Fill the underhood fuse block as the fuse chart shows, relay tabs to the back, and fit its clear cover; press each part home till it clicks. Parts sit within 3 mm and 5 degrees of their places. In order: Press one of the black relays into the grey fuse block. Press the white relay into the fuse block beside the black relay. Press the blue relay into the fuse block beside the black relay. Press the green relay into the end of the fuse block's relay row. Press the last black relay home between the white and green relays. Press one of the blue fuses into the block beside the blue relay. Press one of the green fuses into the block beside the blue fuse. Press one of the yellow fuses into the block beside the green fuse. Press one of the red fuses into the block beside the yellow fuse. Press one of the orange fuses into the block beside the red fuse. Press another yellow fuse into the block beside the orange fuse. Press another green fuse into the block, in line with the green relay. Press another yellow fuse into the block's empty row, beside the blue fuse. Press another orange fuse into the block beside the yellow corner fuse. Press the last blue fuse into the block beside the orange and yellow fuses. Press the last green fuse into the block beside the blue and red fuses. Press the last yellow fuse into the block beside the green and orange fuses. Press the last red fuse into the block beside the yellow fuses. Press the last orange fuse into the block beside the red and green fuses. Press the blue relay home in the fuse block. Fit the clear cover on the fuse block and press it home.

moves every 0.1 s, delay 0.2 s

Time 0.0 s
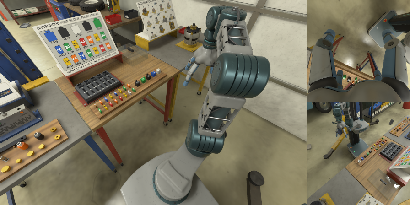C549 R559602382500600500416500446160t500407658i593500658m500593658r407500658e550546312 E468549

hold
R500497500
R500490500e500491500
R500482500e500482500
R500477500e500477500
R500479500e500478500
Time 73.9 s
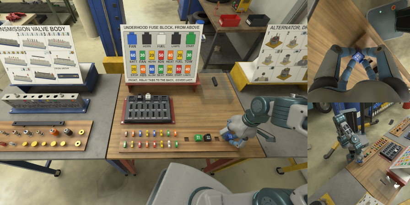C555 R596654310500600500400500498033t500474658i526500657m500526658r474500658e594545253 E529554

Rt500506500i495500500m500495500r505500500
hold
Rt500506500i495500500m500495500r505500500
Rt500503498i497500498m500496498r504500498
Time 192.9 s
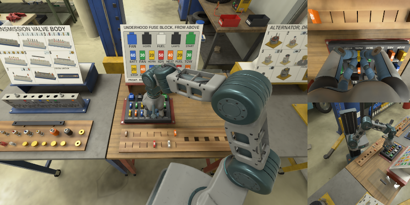C555 R501649342499600502429498571013t500484655i515500656m500516656r485500656e551557295 E529554

R501493500t500495500i505500500m500504500r495500500
R500487499t500491501i509500500m500509500r490500500
R500481495t500492502i510500501m500509501
R500479489t500499501i503500501m500502501r498500501
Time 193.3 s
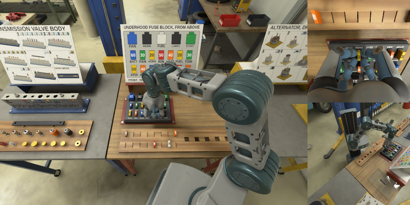C555 R501647341500600501429499571022t500479656i520500656m500520656r480500657e551556295 E529554

R500486475t500502501i499500501
R501494461499499500500
R501499452r501500500e513494475
R501500449499499499500
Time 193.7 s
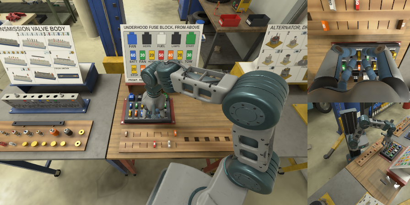C555 R501641334500600502429499570030t500476657i525500657m500525657r476500657e554553290 E529554

R501503449499499499500
R500507452
R501512461
R501515470
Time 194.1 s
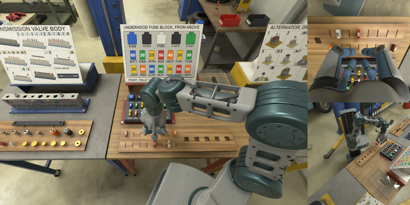C555 R502641313500600501428499569028t500476658i524500657m500524657r476500657e559550280 E529554

R500516482
R500514491
R501509497
R500504499
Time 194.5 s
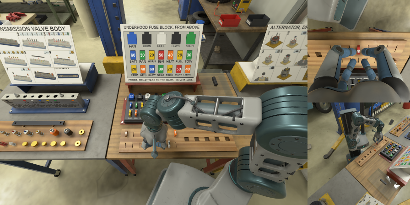C555 R502647302501600501428500569028t500476658i524500657m500524657r476500657e561549275 E529554

hold
hold
hold
R501507500
R500514500
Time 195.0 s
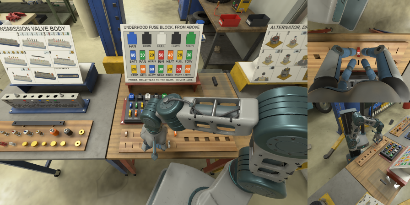C555 R502649301500600500428500569028t500476658i524500657m500524657r476500657e560549276 E529554

R500515500
R500512500
R501507500
R501503500
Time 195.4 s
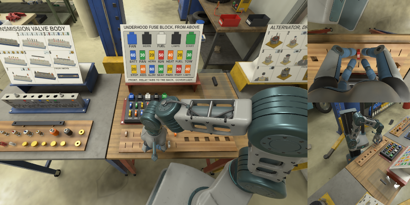C555 R502653301501600500428500569028t500476658i524500657m500524657r476500657e558550276 E529554

hold
Rt500505500i495500500m500495500r505500500
hold
Rt500505500i495500500m500495500r505500500
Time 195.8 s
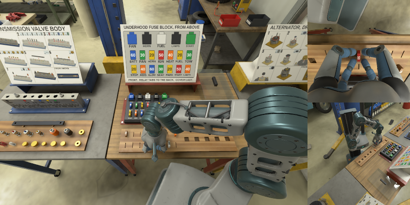C555 R502655301500600500428500569028t500477658i524500657m500524657r476500657e557550277 E529554

Rt500504500i495500500m500495500r505500500
Rt500503498i496500498m500496498r504500498
Rt500508496i488500494m500488494r512500494
R500499500t500512493i481500489m500481489r519500489
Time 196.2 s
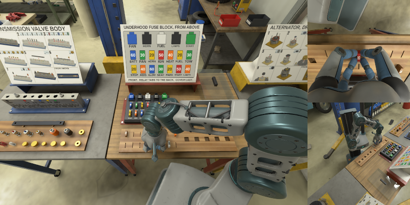C555 R502655301500600500428500569017t500482658i519500658m500518658r482500658e557550277 E529554

R500493500t500513493i480500489m500480489r520500489
R500484500i481500489m500481489r519500489
R500474503
R501468508
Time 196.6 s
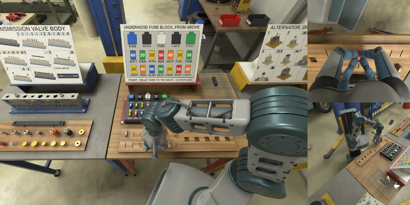C555 R502653301500600500428500569012t500485656i516500656m500516656r484500656e558550276 E529554

R503471518
R505478529
R507487541
R509494549
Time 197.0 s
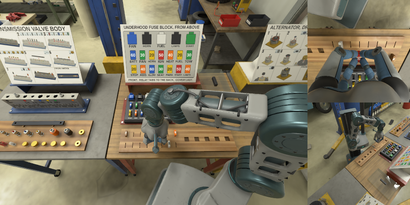C555 R503641307500600500428500569012t500485656i516500656m500516656r484500656e562548276 E529554

R510499554500500500500
R510501554
R509503547
R507504538
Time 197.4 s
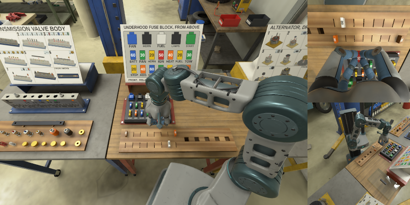C555 R507639327500600500428500569012t500485656i516500656m500516656r484500656e560550283 E529554

R504505523
R501506510
hold
hold
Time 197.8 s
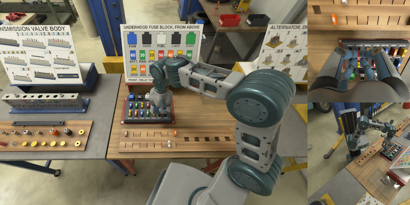C555 R509641341500600499428501569012t500485656i516500656m500516656r484500656e557553292 E529554

hold
R501506499
R501512498500501501500
R501514499e501505501
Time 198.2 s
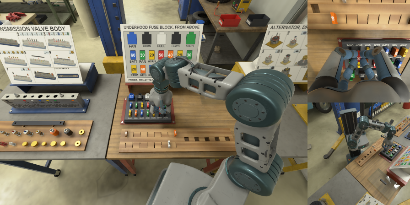C555 R509641341500600500428500569012t500485656i516500656m500516656r484500656e557553292 E529554

R501513500e500506502
R500512500
R500512499
R500513500
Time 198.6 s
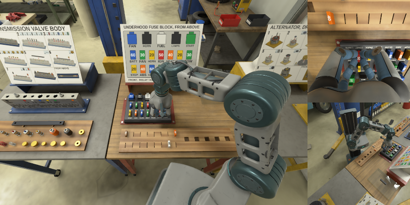C555 R509647341499600500428499570012t500485656i516500656m500516656r484500656e557555293 E529554

R501514499
R501514499
hold
hold
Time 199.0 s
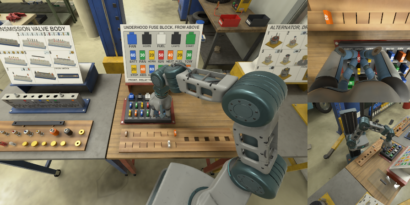C555 R509649341499600501428499570012t500485656i516500656m500516656r485500656e556555294 E529554

R501506500t500509496i486500493m500486493r514500493
R501502500t500503499i495500498m500495498r505500498
R501500500t500499500i501500500m500501500r499500500
R501498499t500497500i503500500m500503500r497500500
R501493499t500495500i505500500m500505500r495500500
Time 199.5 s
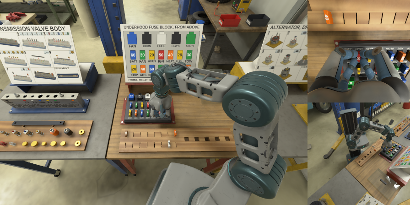C555 R509649341499600500428499570014t500484656i517500656m500517656r484500656e556555293 E529554

R501486499t500491500i509500500m500509500r491500500
R503480496t500492501i509500501m500509501r491500501
R507480490t500498501i502500501m500502501r498500501
R517487478r501500501
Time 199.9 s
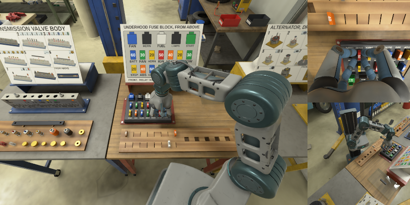C555 R510645340499600500428499570029t500476656i524500656m500524656r477500656e557554292 E529554

R526495467500499499500
R531500460
R531504459
R526510465
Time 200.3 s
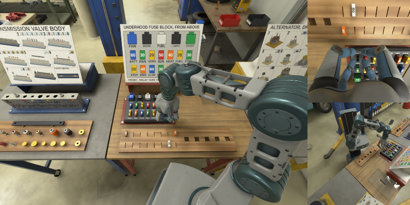C555 R518640330500600501428499569029t500476657i525500657m500524657r476500657e564550284 E529554

R520516473
R512518484
R506515493
R502510497
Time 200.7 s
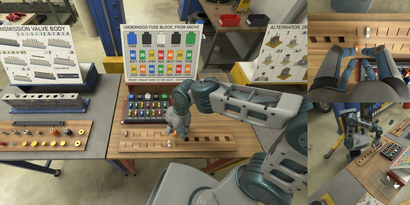C555 R528645317500600501428499569029t500476657i524500657m500524657r476500658e574546273 E529554

R501505499
hold
hold
hold
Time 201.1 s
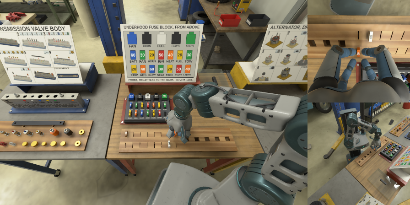C555 R529649315500600500428500569029t500476657i524500657m500524657r476500658e574547273 E529554

R500506500
R501513500
R501515500
R501513500
R500508500
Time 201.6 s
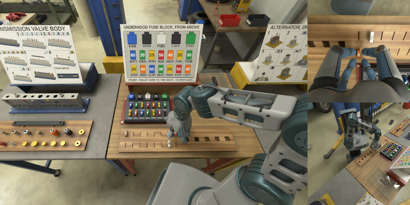C555 R529652316500600500428500569029t500476657i524500657m500524657r476500658e573547274 E529554

hold
R500500500
Rt500504500i496500500m500495500r505500500
hold
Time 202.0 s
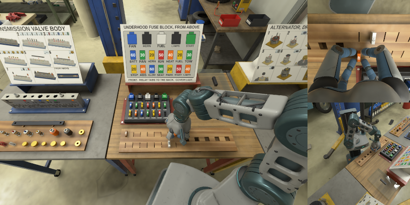C555 R529655316500600500428500569029t500476657i524500657m500524657r476500658e571548275 E529554

Rt500504500i495500500m500495500r505500500
Rt500504500i495500500m500495500r505500500
Rt500504500i495500500
Rt500502499i496500498m500495498r505500498
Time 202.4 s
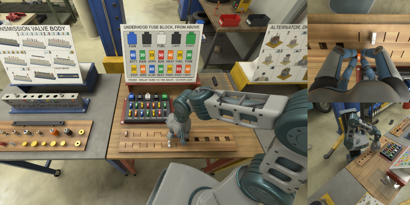C555 R529655316500600500428500569020t500481657i520500657m500519657r481500658e571548275 E529554

Rt500507496i488500493m500487493r513500492
Rt500512493i481500489m500480488r521500488
R500499500i482500489m500480488r520500488
R500492500t500511494
R500484500
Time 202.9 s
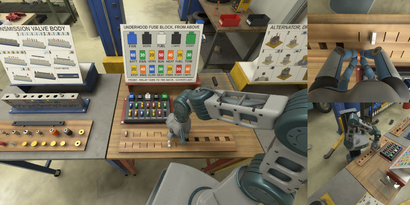C555 R529655316500600500428500569014t500484656i516500656m500516656r484500657e571548275 E529554

R499474503
R496467508
R492470517
R488478526
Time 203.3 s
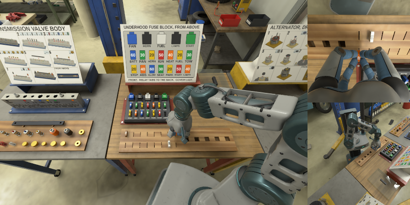C555 R529649316500600500428500569013t500484656i516500656m500516656r484500656e574547273 E529554

R483488537
R479496544
R480502542
R484505535e481513527
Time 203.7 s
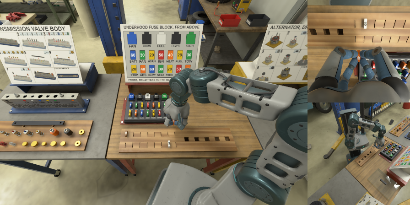C555 R524639326500600500428500569013t500484656i516500656m500516656r484500656e571547278 E529554

R491506521e489510517
R497506509e495505507
Re499501501
hold
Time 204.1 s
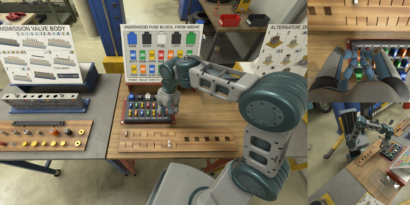C555 R517640340500600499428501569013t500484656i516500656m500516656r484500656e562552289 E529554

hold
R500506500501501500500
R500512500501502499500
R500514500500502499500
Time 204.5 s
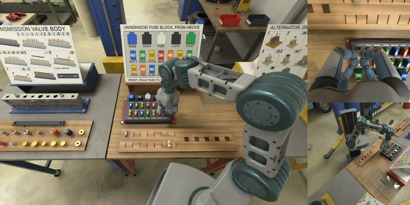C555 R517641341500600500428500569013t500484656i516500656m500516656r484500656e562553290 E529554

R500513500
R501512500
R501512499
R501513500
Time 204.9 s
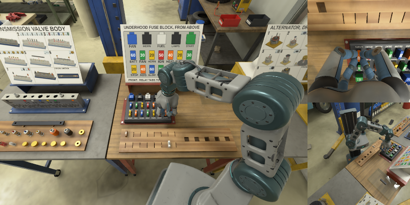C555 R517647341501600501429500571013t500484656i516500655m500516656r484500656e561554291 E529554

R501514500i484500492m499481489
R501513500
Ri483500490r519500489
hold
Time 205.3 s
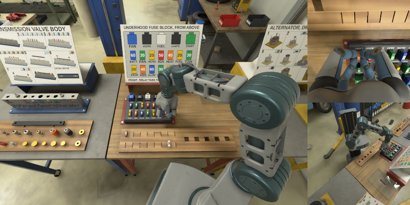C555 R517649342501600501429500571012t500484655i515500655m500515656r485500656e560554292 E529554

hold
R501506500t500505497i491500495m500490495r510500495
R501502500t500500501i500500501m500500501r500500501
R501500500t500498500i502500500m500502500r498500500
R501498499t500496500i504500500m500504500r496500500
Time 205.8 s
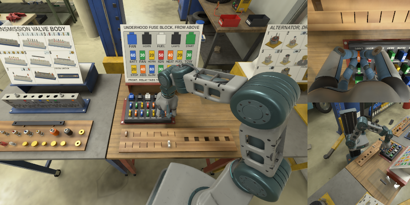C555 R517649342501600501429500571013t500484655i516500655m500516656r484500656e560554292 E529554

R501493500t500492500i508500500m500508500r491500500
R501484500t500491501i510500501m500509500r490500500
R502474500i507500502m500508501r493500501
R505467500t500495501i505500501m500506501r495500501
